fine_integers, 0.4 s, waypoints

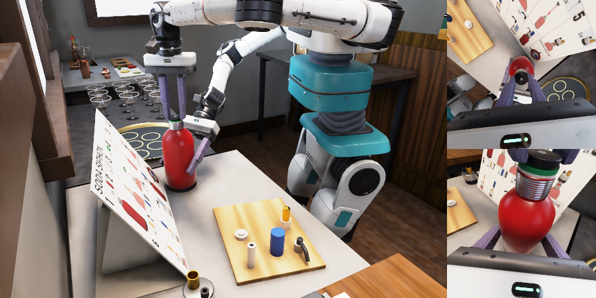R 526 106 815, 51 63 -59, 77 -63 0, 93. L 518 94 976, 0 0 -100, 96 -29 0, 34. Base. Camera 487 972 1295, -11 -89 -45, -99 13 -2
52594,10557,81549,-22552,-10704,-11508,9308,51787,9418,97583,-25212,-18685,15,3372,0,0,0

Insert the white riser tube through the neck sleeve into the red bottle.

52581,10557,81647,-22553,-10703,-11520,8288,51723,9486,97646,-25209,-18687,11,7372,-9,-6,0
